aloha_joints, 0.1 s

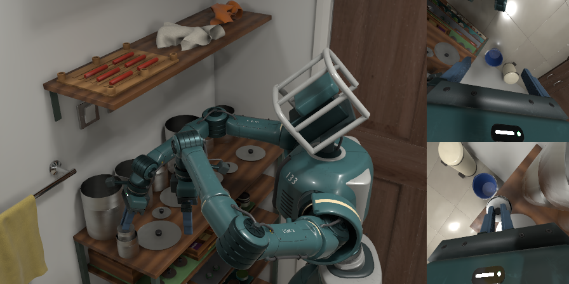R joints 94 18 -100 71 -95 64 32, 619 -48 114, 34 15 -93, 41 -91 0, 13. L joints 126 44 -95 107 -59 102 -114, 379 171 329, 0 0 -100, 0 100 0, 110. Torso joints 392. Base. Camera 224 1253 1176, 7 -86 -50, -100 -7 -2
[2.203, 0.764, -1.650, 1.867, -1.024, 1.776, -1.998, 1.00, 1.634, 0.308, -1.745, 1.238, -1.666, 1.111, 0.554, 0.12, 0.392, 0.000, 0.000, 0.000]

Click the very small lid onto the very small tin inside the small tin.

[2.203, 0.764, -1.650, 1.867, -1.024, 1.776, -1.998, 1.00, 1.588, 0.302, -1.764, 1.228, -1.700, 1.066, 0.564, 0.00, 0.392, 0.000, 0.000, 0.000]
